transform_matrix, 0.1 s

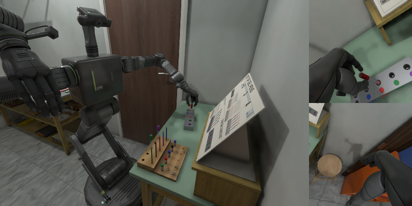R 369 -362 437, 0 0 -100, 100 0 0, 96, tips 15 -12 123, 21 106 124, 4 106 125, -13 107 122, -28 104 102. L 436 437 137, 5 2 -100, -93 -36 -6, 13, tips 15 -27 125, 15 -66 125, 7 -44 72, -10 -41 64, -22 -40 58. Base. Camera 797 -464 589, -56 72 -42, 79 61 -2
right matrix: 0.000 1.000 -0.002 0.369 1.000 0.000 0.002 -0.362 0.002 -0.002 -1.000 0.437; gripper: 0.096; thumb: 0.015 -0.012 0.123; index: 0.021 0.106 0.124; middle: 0.004 0.106 0.125; ring: -0.013 0.107 0.122; little: -0.028 0.104 0.102
left matrix: 0.361 -0.931 0.051 0.436 -0.933 -0.360 0.021 0.437 -0.001 -0.055 -0.998 0.137; gripper: 0.013; thumb: 0.015 -0.027 0.125; index: 0.015 -0.066 0.125; middle: 0.007 -0.044 0.072; ring: -0.010 -0.041 0.064; little: -0.022 -0.040 0.058
base: 0.000 0.000 0.000

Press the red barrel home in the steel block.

right matrix: 0.000 1.000 -0.002 0.369 1.000 0.000 0.002 -0.361 0.002 -0.002 -1.000 0.437
left matrix: 0.361 -0.931 0.051 0.436 -0.933 -0.360 0.021 0.437 -0.001 -0.055 -0.998 0.145; middle: 0.007 -0.044 0.073; ring: -0.010 -0.041 0.066; little: -0.022 -0.040 0.059
